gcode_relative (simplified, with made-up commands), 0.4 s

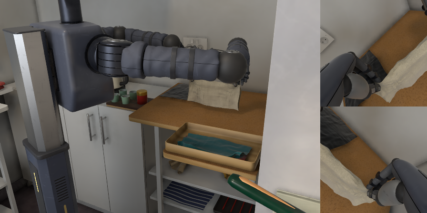R 647 -243 1013, 12 3 -99, 85 51 12, 0, tips 14 41 124, 21 52 126, 4 52 126, -13 47 121, -28 49 109. L 579 -61 1013, 13 -2 -99, -98 -13 -13, 0, tips 13 -39 125, 21 -52 126, 4 -51 125, -12 -47 122, -27 -49 110. Base. Camera -416 -983 1421, 60 71 -37, 75 -66 -3

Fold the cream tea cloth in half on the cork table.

T2 G91 G1 X0.0 Y0.0 Z0.0 A0.0 B0.0 C0.0 S0.4
M100 (base) 1.7 0.0 0.0
